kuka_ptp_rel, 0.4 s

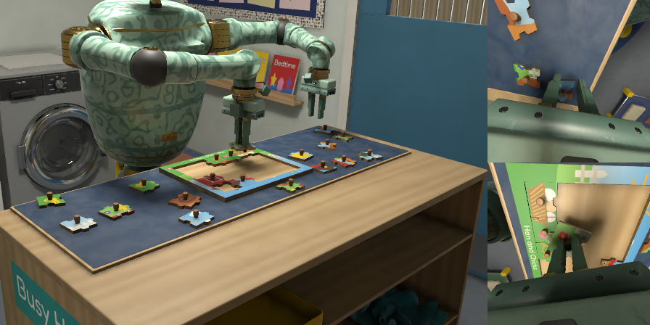R joints 100 5 -95 94 -124 104 -47, 430 48 84, 0 -1 -100, 97 24 -1, 11. L joints 108 92 -103 119 -124 102 -92, 374 445 84, 0 -1 -100, -100 -3 0, 28. Torso joints 264. Base. Camera 1514 -1016 560, -67 66 -34, 70 72 3

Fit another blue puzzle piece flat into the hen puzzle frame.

R: PTP_REL {A1 -0.77, A2 -9.92, A3 -3.19, A4 -12.67, A5 2.56, A6 -4.04, A7 -17.18}
R: GRIP(0.4)
L: PTP_REL {A1 -2.77, A2 2.58, A3 0.09, A4 -7.51, A5 1.32, A6 -4.23, A7 -10.13}
